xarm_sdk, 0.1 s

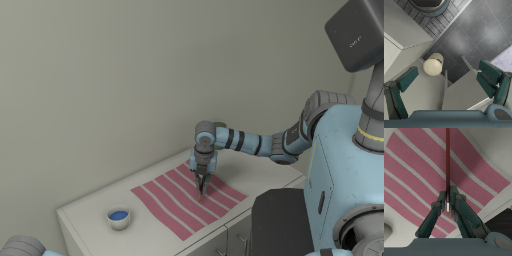R 350 -409 55, 6 -11 -99, -100 3 -7, 9. L 552 212 196, 0 0 -100, 0 100 0, 120. Camera 246 520 871, 12 -84 -53, -99 -13 -2
right.set_servo_cartesian([349.7, -409.2, 54.7, -176.2, -6.3, -92.1])
right.set_gripper_position(67)
left.set_servo_cartesian([551.8, 211.5, 195.9, 179.9, 0.0, -180.0])
left.set_gripper_position(850)

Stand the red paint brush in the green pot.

right.set_servo_cartesian([369.3, -417.0, 58.4, -172.9, -7.7, -101.5])
right.set_gripper_position(0)
left.set_servo_cartesian([551.9, 211.6, 195.7, 180.0, 0.0, -180.0])
